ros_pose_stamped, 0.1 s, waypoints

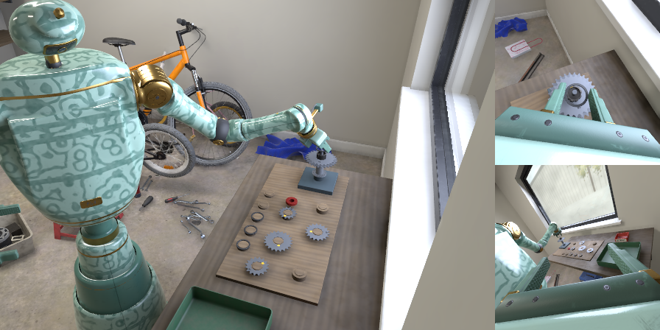R 401 -153 351, 7 99 -7, 98 -9 -19, 110. L 162 790 181, -15 65 -75, 98 18 -4, 43. Base. Camera 1153 25 919, -75 35 -56, 43 90 0
right_pose: {position: {x: 0.4014, y: -0.1528, z: 0.3515}, orientation: {x: -0.582, y: -0.443, z: -0.453, w: 0.510}}
right_gripper: {position: 0.1100}
left_pose: {position: {x: 0.1615, y: 0.7904, z: 0.1814}, orientation: {x: -0.602, y: -0.714, z: -0.213, w: 0.285}}
left_gripper: {position: 0.0429}
base: {forward: 0.0000, left: 0.0000, turn_left: 0.000}

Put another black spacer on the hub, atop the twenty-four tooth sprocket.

right_pose: {position: {x: 0.4015, y: -0.1531, z: 0.3506}, orientation: {x: -0.581, y: -0.443, z: -0.453, w: 0.510}}
left_pose: {position: {x: 0.1606, y: 0.7926, z: 0.1678}, orientation: {x: -0.601, y: -0.714, z: -0.216, w: 0.286}}
left_gripper: {position: 0.0305}
base: {forward: 0.0001, left: 0.0000, turn_left: 0.000}
